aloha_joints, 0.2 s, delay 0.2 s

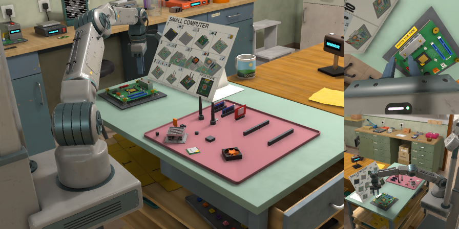R joints -57 56 -28 51 24 78 74, 532 485 89, 0 0 -100, -63 -78 0, 29. Torso joints 413. Base. Camera -265 -983 626, 49 77 -41, 83 -56 -6
[-1.001, 0.971, -0.497, 0.883, 0.413, 1.363, 1.296, 0.26, 0.413, 0.000, 0.000, 0.000]

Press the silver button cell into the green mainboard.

[-0.953, 0.738, -0.515, 1.313, 0.371, 1.178, 0.923, 0.26, 0.412, 0.000, 0.000, 0.000]
